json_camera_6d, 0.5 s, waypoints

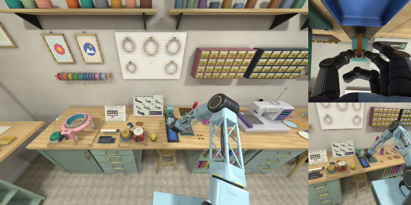R 201 188 1217, 2 -15 99, -100 -1 2, 31, tips 0 -29 177, 30 45 178, 0 25 179, -30 -25 119. Base. Camera 966, 0 -81 -59
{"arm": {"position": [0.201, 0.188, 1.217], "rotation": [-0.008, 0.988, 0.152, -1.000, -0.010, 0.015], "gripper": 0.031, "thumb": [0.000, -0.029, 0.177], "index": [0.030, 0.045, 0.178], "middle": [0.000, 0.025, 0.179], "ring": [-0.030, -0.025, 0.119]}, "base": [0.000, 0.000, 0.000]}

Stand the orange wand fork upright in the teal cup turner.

{"arm": {"position": [0.201, 0.188, 1.218], "rotation": [-0.007, 0.988, 0.151, -1.000, -0.009, 0.016], "gripper": 0.090, "thumb": [0.000, -0.068, 0.182], "index": [0.030, 0.095, 0.173], "middle": [0.000, 0.066, 0.183], "ring": [-0.030, 0.048, 0.177]}, "base": [0.000, 0.000, 0.000]}
